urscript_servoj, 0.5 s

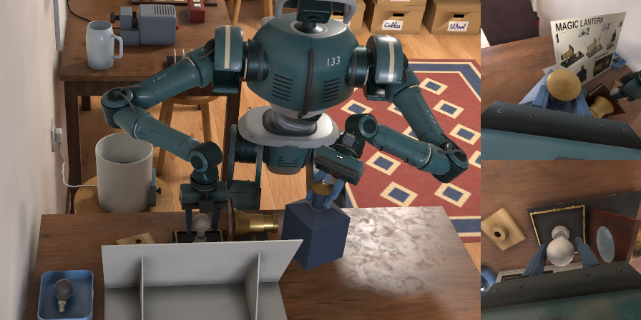R joints 66 58 -73 111 -103 91 -140, 425 -262 89, 1 0 -100, -18 98 0, 54. L joints 58 29 -55 121 -143 75 39, 498 4 246, 67 -49 -57, -59 -81 1, 35. Torso joints 340. Base. Camera 1919 -302 1314, -82 7 -56, 3 100 8
servoj([1.1472, 1.0105, -1.2679, 1.9312, -1.8064, 1.5862, -2.4432]) # right
rq_move(129) # right
servoj([1.0136, 0.5048, -0.9668, 2.1200, -2.4921, 1.3086, 0.6889]) # left
rq_move(173) # left
set_torso([0.340])
set_base([0.000, 0.000, 0.0000])

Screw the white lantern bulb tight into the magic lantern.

servoj([1.1178, 1.0034, -1.2313, 1.9339, -1.8209, 1.6085, -1.8841]) # right
rq_move(161) # right
servoj([1.0136, 0.5059, -0.9656, 2.1230, -2.4922, 1.3094, 0.6899]) # left
rq_move(255) # left
set_base([0.000, 0.000, 0.0002])
